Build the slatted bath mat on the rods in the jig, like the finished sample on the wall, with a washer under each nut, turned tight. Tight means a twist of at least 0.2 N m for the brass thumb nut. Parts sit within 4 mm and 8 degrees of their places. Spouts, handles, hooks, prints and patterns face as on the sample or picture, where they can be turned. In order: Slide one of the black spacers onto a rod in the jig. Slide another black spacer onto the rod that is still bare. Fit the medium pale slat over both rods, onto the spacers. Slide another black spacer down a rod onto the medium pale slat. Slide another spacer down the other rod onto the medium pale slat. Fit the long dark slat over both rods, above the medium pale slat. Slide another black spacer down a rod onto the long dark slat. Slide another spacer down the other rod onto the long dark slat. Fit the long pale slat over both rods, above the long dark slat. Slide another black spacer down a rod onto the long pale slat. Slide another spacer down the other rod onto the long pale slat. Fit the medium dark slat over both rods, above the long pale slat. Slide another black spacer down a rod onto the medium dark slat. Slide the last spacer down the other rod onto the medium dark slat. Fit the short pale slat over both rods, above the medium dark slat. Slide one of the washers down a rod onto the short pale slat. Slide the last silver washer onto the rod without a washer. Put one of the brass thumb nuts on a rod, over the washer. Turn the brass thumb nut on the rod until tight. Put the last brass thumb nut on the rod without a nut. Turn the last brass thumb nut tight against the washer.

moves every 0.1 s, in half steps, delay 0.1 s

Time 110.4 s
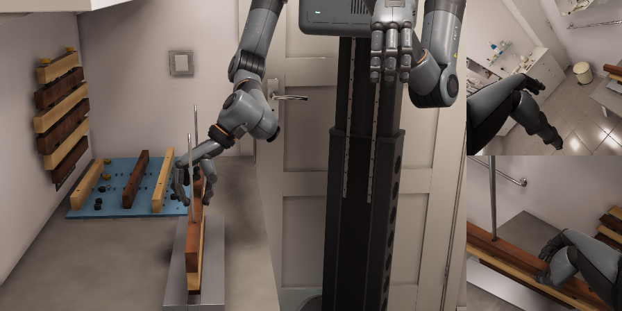C520 R480617505499598478400498498028t516520624i525565625m506565625r486542557e511564606 L568542478500600500523500597096t517513622i529394623m506393625r482393621e616564538

Rt500492500i501513500m500512499r500498507
Rt500498500r500499505
hold
R500496502
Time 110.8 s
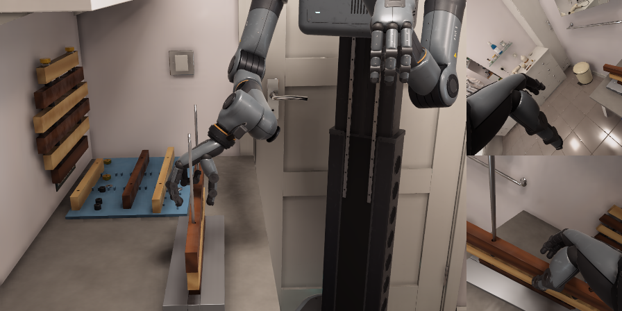C520 R480617505499598478400498498051t517512624i527580625m506580624r487540565e511564606 L568542478500600500523500597096t517513622i529394623m506393625r482393621e616564538

R500486502t500501500r500500501
R498474500
R500460500
R500456500500500502500
